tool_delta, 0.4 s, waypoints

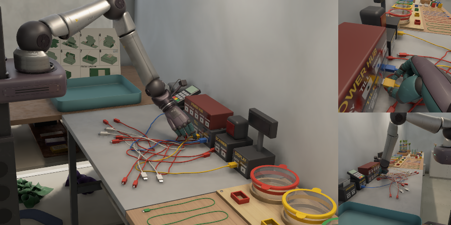R 122 767 1761, 52 84 17, 31 0 -95, 6, tips 14 32 124, 15 62 125, 7 45 62, -10 43 56, -22 42 51. Base. Camera 799, 1 36 93, 100 -4 0

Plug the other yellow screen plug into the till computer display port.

R507496504500496513494t507534484i506467484m500500501r500499500l500500500 B500500500
